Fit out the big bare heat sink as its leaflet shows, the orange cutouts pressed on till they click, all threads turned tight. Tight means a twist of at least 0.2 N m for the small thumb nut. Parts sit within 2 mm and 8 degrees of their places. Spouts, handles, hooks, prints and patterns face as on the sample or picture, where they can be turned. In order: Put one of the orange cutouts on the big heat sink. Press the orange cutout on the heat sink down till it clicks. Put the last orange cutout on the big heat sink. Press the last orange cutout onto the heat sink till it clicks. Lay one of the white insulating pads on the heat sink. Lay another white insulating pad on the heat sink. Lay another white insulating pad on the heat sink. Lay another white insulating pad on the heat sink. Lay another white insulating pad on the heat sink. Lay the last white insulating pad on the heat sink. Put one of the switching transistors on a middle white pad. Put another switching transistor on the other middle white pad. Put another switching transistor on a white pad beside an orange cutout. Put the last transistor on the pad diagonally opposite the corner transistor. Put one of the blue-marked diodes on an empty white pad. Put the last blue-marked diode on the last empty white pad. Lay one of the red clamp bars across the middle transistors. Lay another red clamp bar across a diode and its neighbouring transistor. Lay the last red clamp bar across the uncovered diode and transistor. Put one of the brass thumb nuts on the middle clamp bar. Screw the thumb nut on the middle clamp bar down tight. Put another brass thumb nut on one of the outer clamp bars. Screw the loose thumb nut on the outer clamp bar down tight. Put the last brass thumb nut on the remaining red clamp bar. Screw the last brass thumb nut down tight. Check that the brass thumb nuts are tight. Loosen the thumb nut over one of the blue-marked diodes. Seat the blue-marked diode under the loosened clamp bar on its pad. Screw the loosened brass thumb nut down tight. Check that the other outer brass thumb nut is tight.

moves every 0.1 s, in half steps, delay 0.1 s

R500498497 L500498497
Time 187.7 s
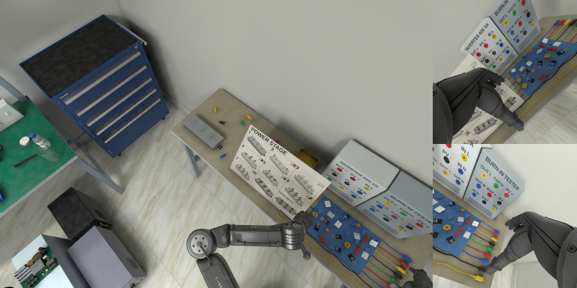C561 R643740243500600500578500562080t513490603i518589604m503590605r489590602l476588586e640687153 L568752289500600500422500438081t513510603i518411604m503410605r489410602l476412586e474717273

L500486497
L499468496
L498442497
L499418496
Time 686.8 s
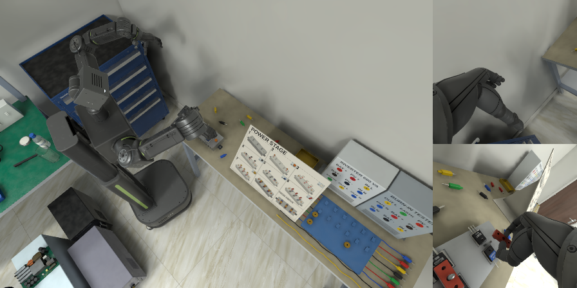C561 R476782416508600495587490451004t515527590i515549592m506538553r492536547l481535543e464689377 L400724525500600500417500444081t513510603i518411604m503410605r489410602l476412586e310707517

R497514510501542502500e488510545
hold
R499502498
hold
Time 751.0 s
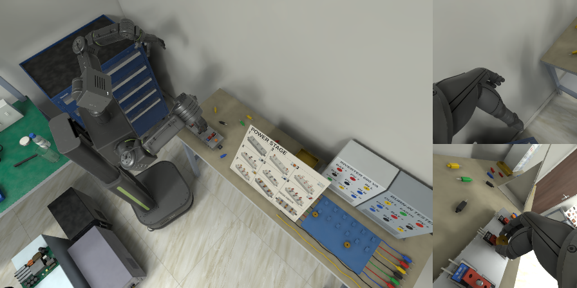C561 R463785433500600500572500430017t513525604i519554606m503555605r489549602l477551592e460692393 L405724522500600499416500445081t513510603i518411604m503410605r489410602l476412586e315707515

R499498498500524500500
Rt502515495i498490497m500494498
R499498498500502500500t502512496i498492497m500495498
hold
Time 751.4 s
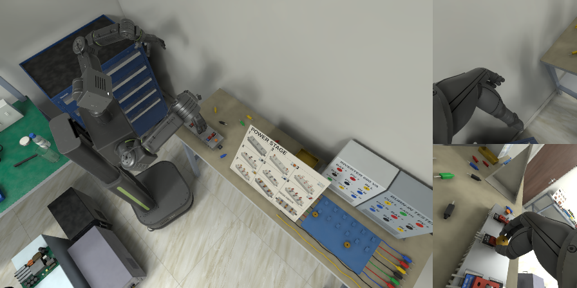C561 R463785433500600500559500419018t513524604i518554606m503555605r489549602l477551592e458692397 L405724522500600500416500445081t513510603i518411604m503410605r489410602l476412586e315707515

hold
Rt501506499i500495499m500498499e495496505
R499498498500502500500t499500500i501500500m500501500
Rt500499500i500501500r500501500l500501500e489492510
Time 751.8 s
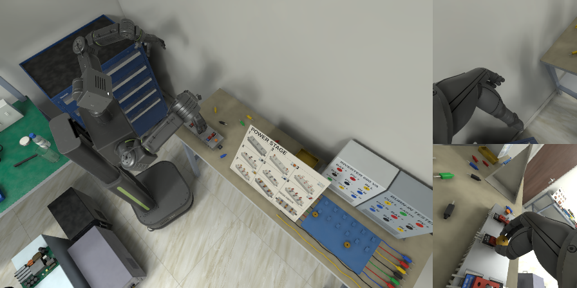C561 R463785433500600500559500419019t513524604i518555606m503556605r489549602l477551592e458692397 L405724522500600499416500445081t513510603i518411604m503410605r489410602l476412586e315707515

R499498498t500499500i500501500m500502500r500502500l500502500
R499498498500502500500t500498500i500502500m500502500r500503500l500503500
Rt500497500i500503500m500503500r500504500l500504500
Rt500494500i500507500m500505500r500510500l500510500
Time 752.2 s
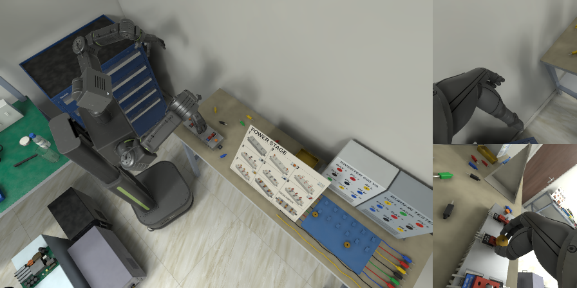C561 R463785433500600500558500419023t513522604i518558606m503558605r489551602l477553592e456690398 L405724522500600499416500445081t513510603i518411604m503410605r489410602l476412586e315707515

Ri500505500r500511500l500510500
Rt500498500i500501500m501500500r500506500l500506500
Rt500498500i499500500m500501500r500504500l500504500
Rm500501500l500502500
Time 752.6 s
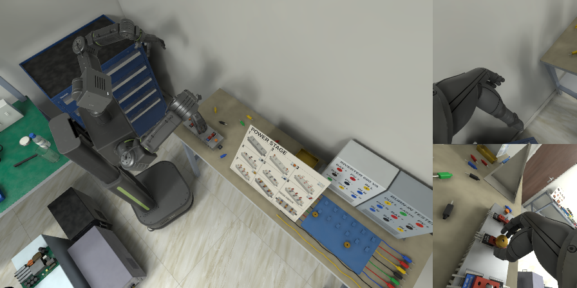C561 R463785433500600500558500418033t513517604i518563606m503562605r489562602l477563592e456690398 L405724522500600499416500445081t513510603i518411604m503410605r489410602l476412586e315707515

hold
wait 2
R501498496500486500500
R501498496500466500500
R501498496502430500500
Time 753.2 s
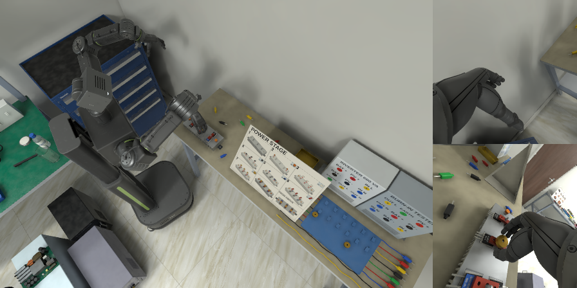C561 R463785433500600500561500421034t513516604i517563606m503563605r489564602l477565592e456690398 L405724522500600499416500445081t513510603i518411604m503410605r489410602l476412586e315707515

R499500496502398500500
R497500497500374500500e521482448
R495500497500366500500e549506418
R497498497500366500500e563522396
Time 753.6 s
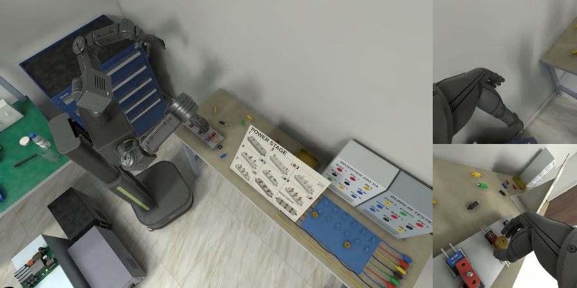C561 R463785433500600500595500468034t513516604i517563606m503563605r489564602l477565592e457686393 L405724522500600499416500445081t513510603i518411604m503410605r489410602l476412586e315707515

R497500497502366500500e573540372
R497500495502366500500e573562349
R497498495502364500500e568588327
R500498494502366500500e549596327
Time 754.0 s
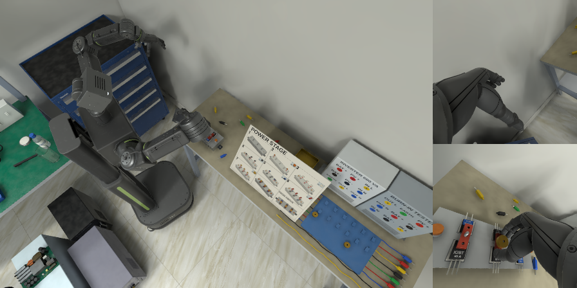C561 R463785433499600499589501545034t513516604i517563606m503563605r489564602l477565592e468692374 L405724522500600499416500445081t513510603i518411604m503410605r489410602l476412586e315707515

R503498495502366500500e527588344
R503500495502370500500e509566381
R503500495502376500500e498528434
R503498497504390501500e493488478
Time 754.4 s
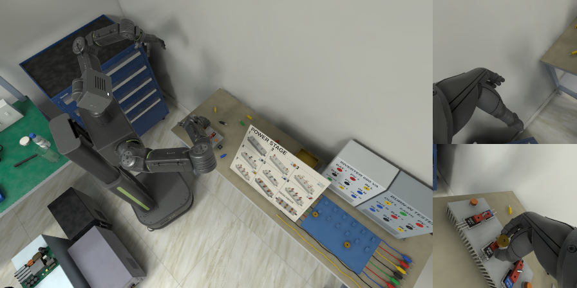C561 R462785432500600498531502595034t513516604i517563606m503563605r489564602l477565592e475706348 L405724522500600499416500445081t513510603i518411604m503410605r489410602l476412586e315707515

R506496501504404501500e500498494
R507496504504416501500e507540489
R503498503501410502500e515588491
R500500498501392502500
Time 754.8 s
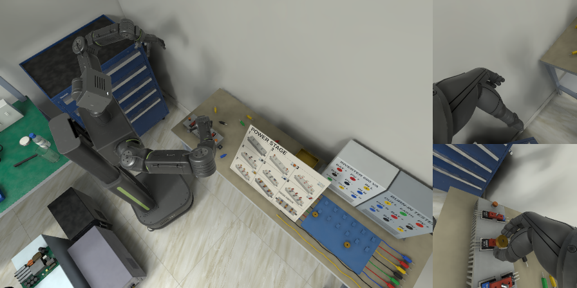C561 R463785432501600499476502597034t513516604i517563606m503563605r489564602l477565592e474707344 L405724522500600499416500445081t513510603i518411604m503410605r489410602l476412586e315707515

R499498496503394503500t500505500i501493500m500495500r500495500l500495500
R499496498503426503500t500510500m500489500r500489500l500490500
R498496500504464501500t500510500i500493499l500490500
Rt500504500i500498499r500495500l500495500
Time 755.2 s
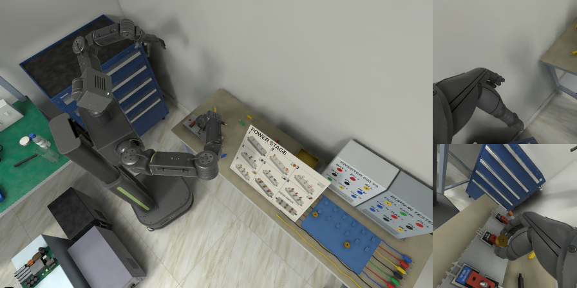C561 R463785432500600500430500571022t513522604i518557606m503556606r489556602l477558592e476720346 L405724522500600499416500445081t513510603i518411604m503410605r489410602l476412586e315707515

R499500498500520500500i500496499m500499499r500495500l500495500
R499500498498564500500t501510497i500493499m500498499e494470474
R499502498499600498500t501517495i499490498m501496498
R499500498500612498500t502518494i499489497m501494498
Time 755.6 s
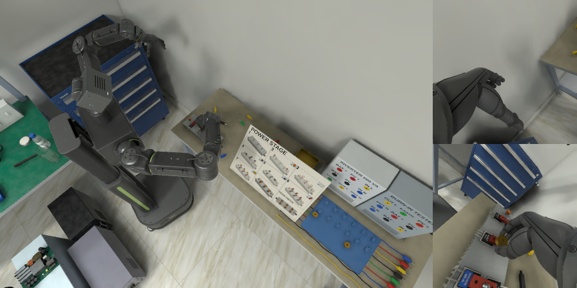C561 R463785432501600499444501583019t513524604i518556606m503555606r489550602l477552592e476720345 L405724522500600499416500445081t513510603i518411604m503410605r489410602l476412586e315707515

R497500497502606500500t501518494i499488496m501492497r500498500l500498500e492468482
R496500499501608502500m500492497e498516483
R498500500502618500500t502517494
R500498500502632499500i499489497
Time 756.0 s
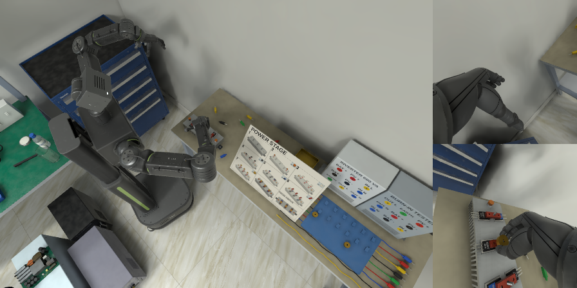C561 R463785432500600498504502600017t511525604i518555605m503556606r489548602l477550592e475713341 L405724522500600499416499445081t513510603i518411604m503410605r489410602l476412586e315707515

R500498500503638497500e512538559
R500498500502638499500e514504594
R500498502502638499500e506456631
R500500502500636498500e482392671
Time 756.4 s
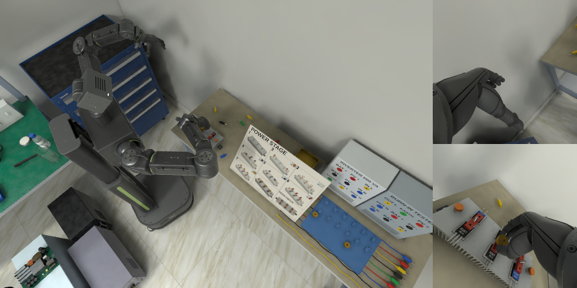C561 R463785432499600500573501568018t512525604i518555605m503555606r489548602l477550592e477720347 L405724522500600500416500445081t513510603i518411604m503410605r489410602l476412586e315707515

R500500500499636498500e451360690
R503498497497638497500e428366680
R503496497497640497500e418400657
R501498496497638497500e415428633
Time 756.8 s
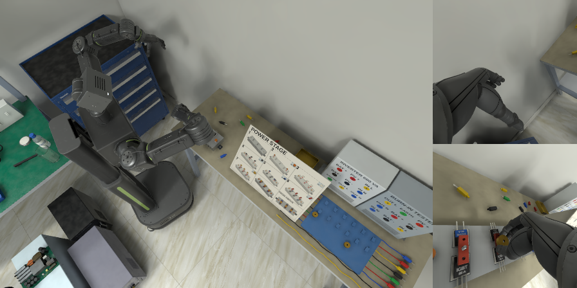C561 R463785433499600501600501496018t512525604i518555605m503555605r489548602l477550592e471700375 L405724522500600500416500445081t513510603i518411604m503410605r489410602l476412586e315707515

R501498496496636499500e413446616
R501498496498616500500t504518494e431466586
R499496498498584500500t503517495i499491498m501494498e455484555
R499498498500550500500t501508498i500496499m500497499
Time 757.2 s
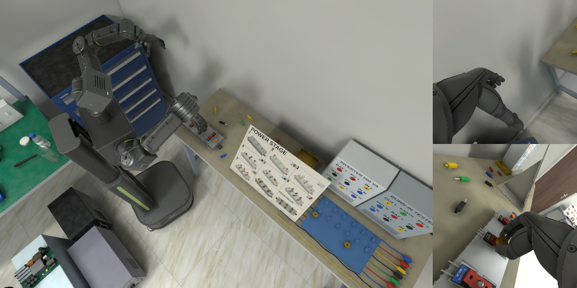C561 R463785433500600500570500429018t513524604i518554605m503554605r489548602l477550592e458690395 L405724522500600499416500445081t513510603i518411604m503410605r489410602l476412586e315707515

R499498498500524500500t499500500i500501500m500501500
R499498498500510500500t500499500r500501500l500501500
R499498498t500499500i500502500m500502500r500502500l500502500
Rt501498500i500502500m500502500r500503500l500503500
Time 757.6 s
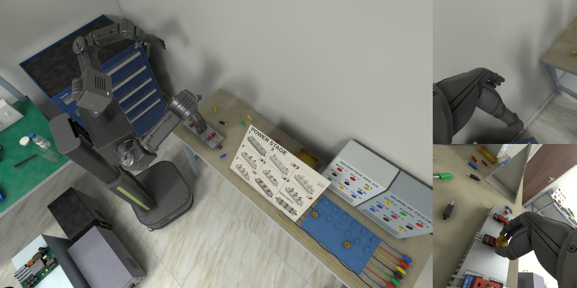C561 R463785433500600500558500419021t512522604i518556606m503556606r489548602l477550592e455689398 L405724522500600500416500445081t513510603i518411604m503410605r489410602l476412586e315707515

Rt500496500i500504500m500504500r500505500l500505500
Rt500494500i500506500m500506500r500512500l499512500
Rl500512500
Rt501499500i499501500m500501500l500507500
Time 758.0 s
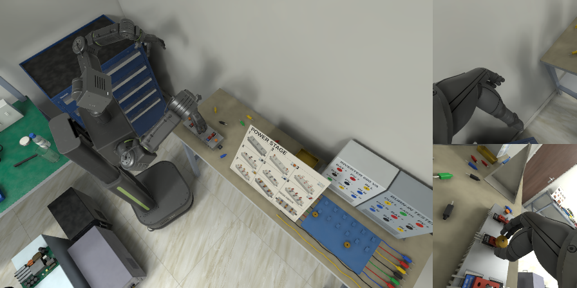C561 R463785433500600500558500419031t512518604i518561606m503561606r489557602l476559592e455690398 L405724522500600499416500445081t513510603i518411604m503410605r489410602l476412586e315707515

Rt501499500i499501500m500501500r500504500l501503500
hold
Rt500499500
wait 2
R500500498500486500500e493494502
R500502498500466500500
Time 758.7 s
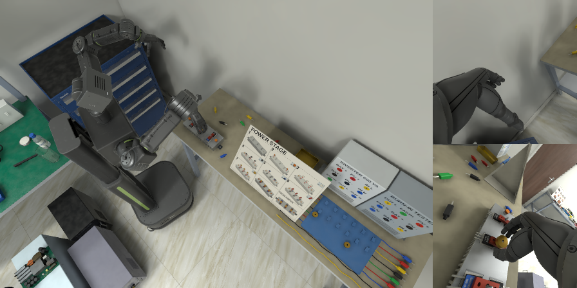C561 R463785433500600500558500419034t513516604i517563606m503563606r489563602l477565592e455690398 L405724522500600499416500445081t513510603i518411604m503410605r489410602l476412586e315707515

R499502498500430500500
R499500498500398500500e508476469
R497500497500376500500e536492439
R497500497500366502500e562512410
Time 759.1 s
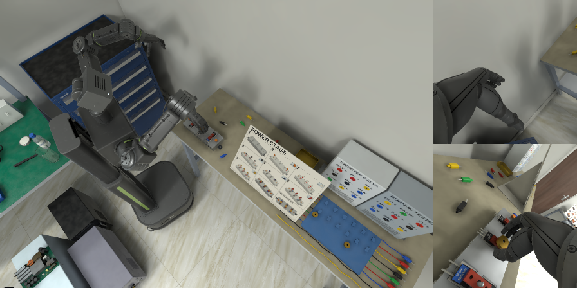C561 R464785433500600500582500442034t513516604i517563606m503563606r489563602l477565592e455687397 L405724522500600499416500445081t513510603i518411604m503410605r489410602l476412586e315707515

R497500497502364500500e565520395
R497498497501364502500e571536371
R495498497502364500500e575562348
R495498495502364500500e570586326
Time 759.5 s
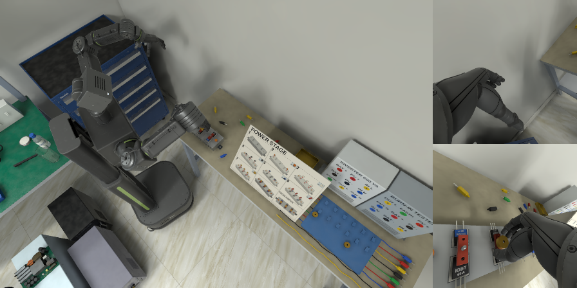C561 R463785433500600499598500518034t513516604i517563606m503563606r489563602l477565592e465689381 L405724522500600499416500445081t513510603i518411604m503410605r489410602l476412586e315707515

R500500494502364500500e552596325
R502500492502366500500e529588344
R504500493502372500500e511562383
R501500494504378501500t500501500i500498500m500499500r500499500l500501500e496508441
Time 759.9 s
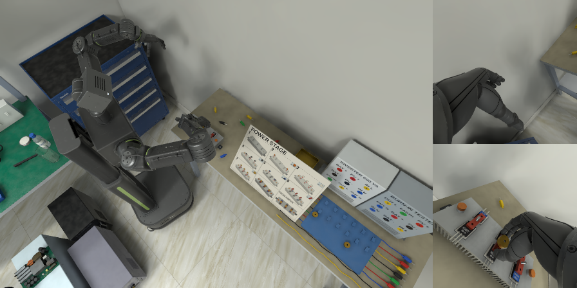C561 R462785432500600498556502583034t513516604i517563606m503563606r489563602l477565592e474703353 L405724522500600499416500445081t513510603i518411604m503410605r489410602l476412586e315707515

R502498499504406501500t500506500i500493500m500493500r500493500l500495500
R504498501506444501500t500511500m501489500r500489500l500489500e493472504
Ri500493500m501501500r500494500e498494501
R502498499502496500500t500504500i500494500r500495500l500496500e502514492
